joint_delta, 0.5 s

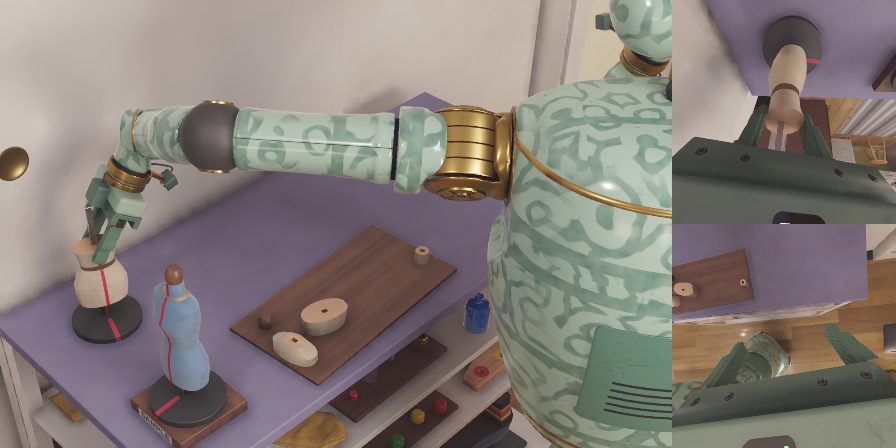R joints 111 22 -102 114 -110 70 -163, 412 18 323, 21 32 -92, 84 -54 0, 110. L joints 45 92 -75 65 96 -77 -51, 206 800 159, -27 42 -87, -83 -55 -1, 45. Torso joints 419. Base. Camera -1026 291 1173, 79 8 -60, 10 -99 0

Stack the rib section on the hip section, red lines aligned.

R500500500500500500501500 L493491494491497516497522 B500500500
